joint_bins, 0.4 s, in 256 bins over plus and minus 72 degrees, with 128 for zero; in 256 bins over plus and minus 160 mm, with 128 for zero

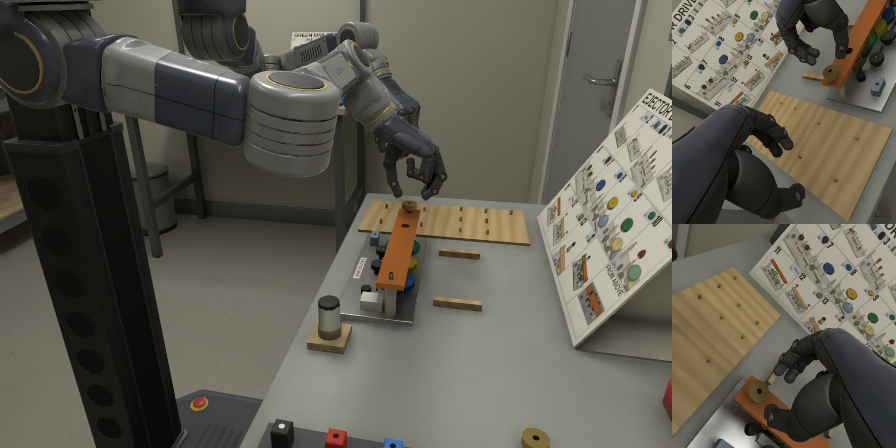R joints 1 79 -88 90 42 -84 80, 472 104 113, 0 0 -100, 98 18 0, 32, tips 15 24 124, 24 70 125, 7 70 125, -10 41 60, -22 40 54. L joints 87 66 -81 116 77 -71 -8, 415 278 135, 0 -1 -100, -85 53 -1, 38, tips 15 -20 124, 23 -73 125, 6 -73 125, -10 -40 66, -21 -39 60. Torso joints 566. Base. Camera 545 -718 426, -22 88 -42, 97 24 -2

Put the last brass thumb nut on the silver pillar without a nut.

162 128 128 140 135 144 100 100 128 128 128 128 128 128 128 128 128 128 128 128 128 128 129 92 130 126 121 118 132 142 74 129 121 126 128 131 127 128 132 127 128 128 126 128 128 127 128 128 128 128
